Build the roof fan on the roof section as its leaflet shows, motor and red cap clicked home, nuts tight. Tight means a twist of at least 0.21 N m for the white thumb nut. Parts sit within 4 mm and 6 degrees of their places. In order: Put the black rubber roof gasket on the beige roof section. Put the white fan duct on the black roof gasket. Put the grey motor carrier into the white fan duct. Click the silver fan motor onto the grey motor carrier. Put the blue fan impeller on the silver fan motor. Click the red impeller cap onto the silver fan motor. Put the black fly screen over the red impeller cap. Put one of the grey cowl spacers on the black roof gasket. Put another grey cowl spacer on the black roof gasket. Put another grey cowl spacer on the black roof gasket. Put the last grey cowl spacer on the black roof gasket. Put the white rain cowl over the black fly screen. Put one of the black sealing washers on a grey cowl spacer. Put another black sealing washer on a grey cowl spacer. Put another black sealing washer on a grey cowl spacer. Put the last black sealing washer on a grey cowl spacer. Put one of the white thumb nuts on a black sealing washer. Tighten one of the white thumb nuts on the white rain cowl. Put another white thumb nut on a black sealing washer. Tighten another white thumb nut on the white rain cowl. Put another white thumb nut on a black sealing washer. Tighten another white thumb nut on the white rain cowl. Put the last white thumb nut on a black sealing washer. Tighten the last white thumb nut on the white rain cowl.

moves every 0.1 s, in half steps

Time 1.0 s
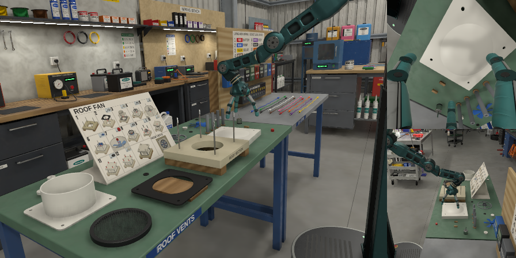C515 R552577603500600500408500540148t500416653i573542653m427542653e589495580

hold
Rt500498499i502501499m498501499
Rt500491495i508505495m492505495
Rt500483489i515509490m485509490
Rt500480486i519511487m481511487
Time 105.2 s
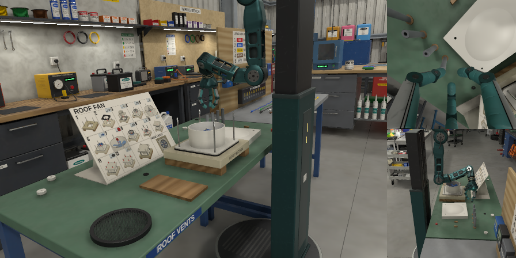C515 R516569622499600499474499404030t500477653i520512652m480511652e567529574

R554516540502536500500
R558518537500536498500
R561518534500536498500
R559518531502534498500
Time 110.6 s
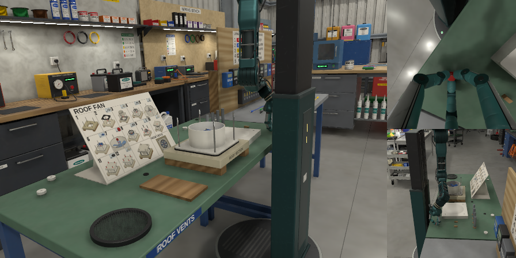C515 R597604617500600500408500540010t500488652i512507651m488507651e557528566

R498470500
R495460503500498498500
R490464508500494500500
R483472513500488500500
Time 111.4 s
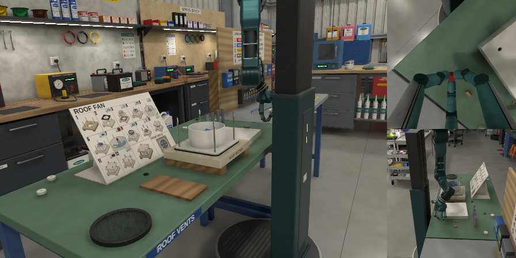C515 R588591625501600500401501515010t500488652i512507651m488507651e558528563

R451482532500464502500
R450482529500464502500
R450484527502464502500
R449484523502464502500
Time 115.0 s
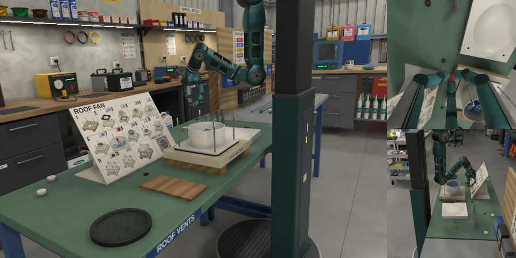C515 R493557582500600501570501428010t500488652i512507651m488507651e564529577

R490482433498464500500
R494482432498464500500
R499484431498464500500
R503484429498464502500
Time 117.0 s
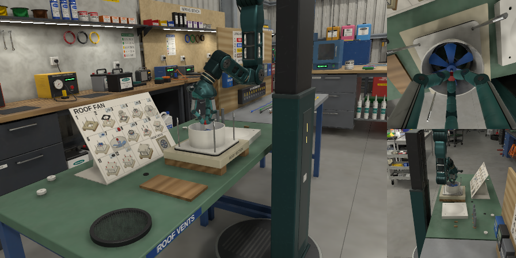C515 R506567527499600500598500520010t500488652i512507651m488507651e564529580

hold
R500502500
hold
hold
R500502500500500498500
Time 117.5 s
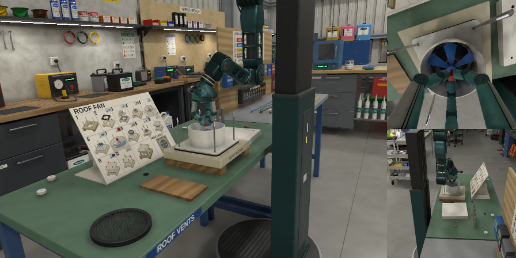C515 R506568527500600500598500520010t500488652i512507651m488507651e564529580

R498506500
R498510500502500498500
R498512498
R500510498
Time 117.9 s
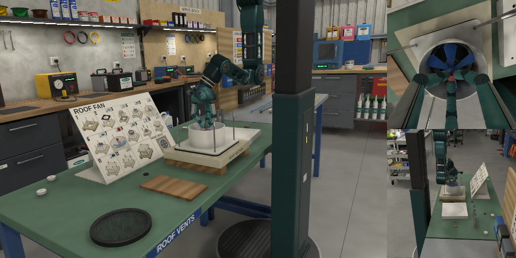C515 R506570527501600501598499520010t500488652i512507651m488507651e563529580

R500510500
R500512502
R500512502
R500516500
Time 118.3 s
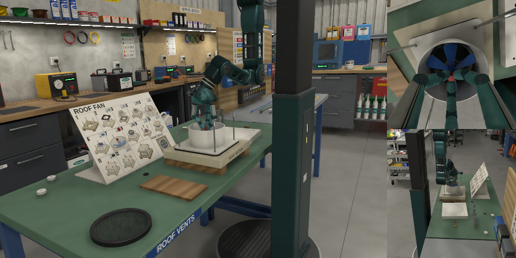C515 R506571527500600501598499520010t500488651i511507651m488507651e564529580

R498500500
hold
hold
hold
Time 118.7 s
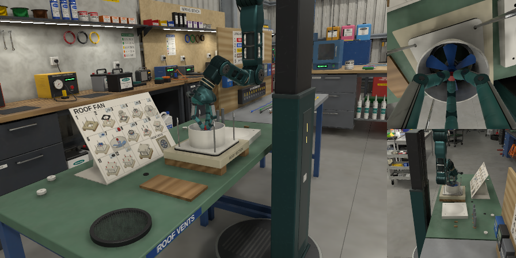C515 R506572527501600501598499520010t500488651i512507651m488507651e564529580

hold
hold
R498492500
R498484500
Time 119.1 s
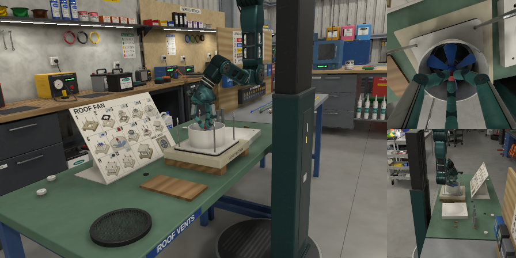C515 R506570527501600501598499520010t500487652i511507651m488507651e564529580

R500484500
R502486500
hold
hold
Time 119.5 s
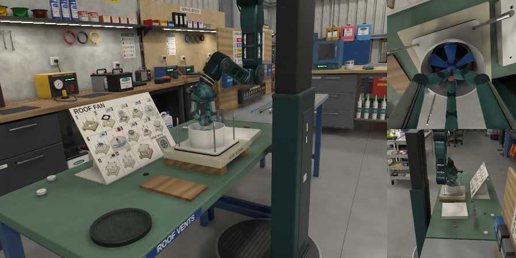C515 R506568527501600501598499520010t500487652i511507651m488507651e563529579

R500500500
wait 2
R500504500t500522487i474486482m525486483
R500510500502500500500
R500512502
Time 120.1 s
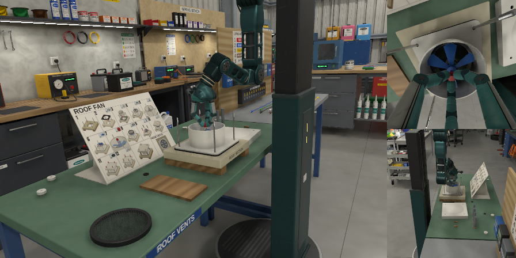C515 R506569527501600502598499520010t500488652i512507651m488507651e563529579

R500510500
R500512500
R500512500
R500512500
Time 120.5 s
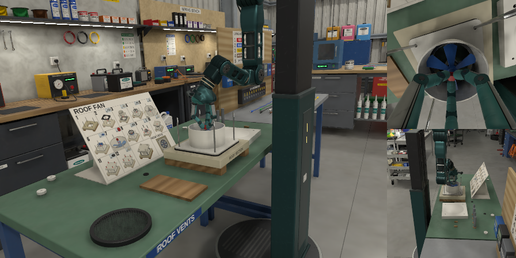C515 R506571527500600502598499520010t500488651i512507651m488507651e563529579

R500514500
R498500500
hold
hold
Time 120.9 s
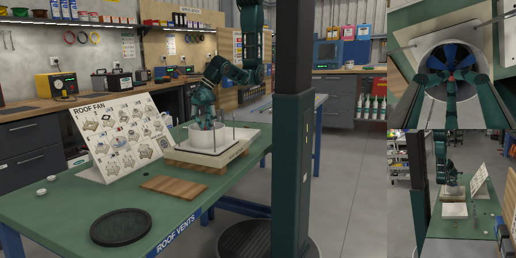C515 R506572527501600502598499520010t500488651i512507651m488507651e563529579

R500498500
hold
hold
hold
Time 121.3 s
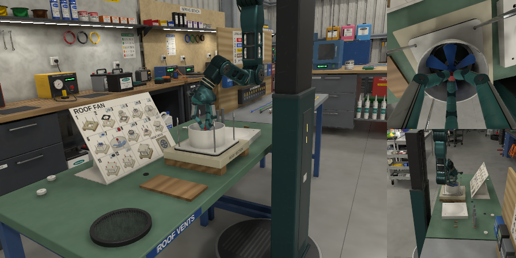C515 R506571527501600502598499520010t500488651i512507651m488507651e563529579

R498492500
R498486500
R500484500t500521487i475486482m524486483
R500486500
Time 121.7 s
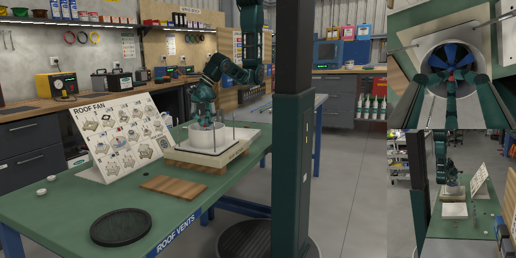C515 R506569527500600502598499520010t500488651i512507651m488507651e563529579

R500492500
hold
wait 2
R502506500
R502510500
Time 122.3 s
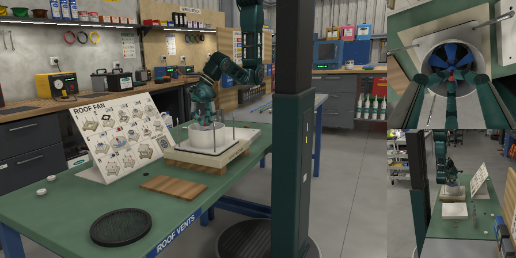C515 R506568527501600502598499520010t500488651i512507651m488507651e563529579

R502510500498500500500
R500510500
R500512500
R500512500
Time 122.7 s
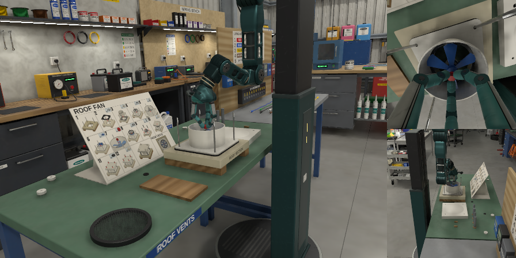C515 R506570527501600501598499520010t500488651i512507651m488507651e564529580

R500512500
R500512500
R500500500
hold
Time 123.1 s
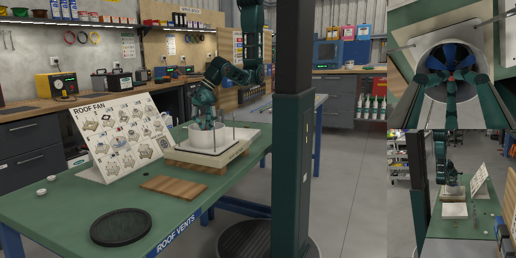C515 R506572527501600501598499520010t500488651i511507651m488507651e564529580

hold
hold
hold
hold
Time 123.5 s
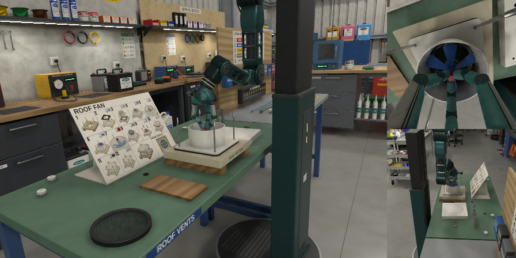C515 R506571527501600501598499520010t500488651i511507651m488507651e564529580

R498492500
R498486500
R498484500502500498500
R498486500
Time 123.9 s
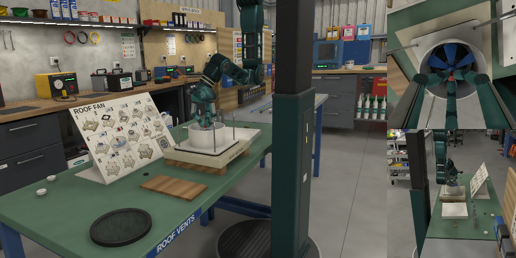C515 R506570527501600501598499520010t500488651i511507651m488507651e563529579

R500490498
hold
R500500500t500522486i475486482m525486482
hold
hold
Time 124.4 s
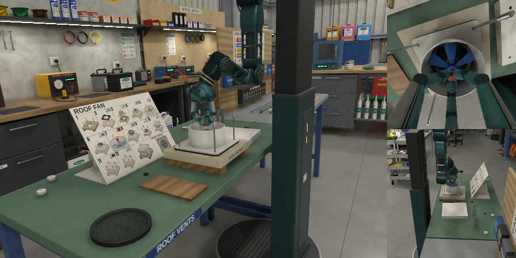C515 R506568527501600502598498520010t500488651i512507651m488507651e562529578

R500504502500500498500
R500510502
R500512502
R500512500
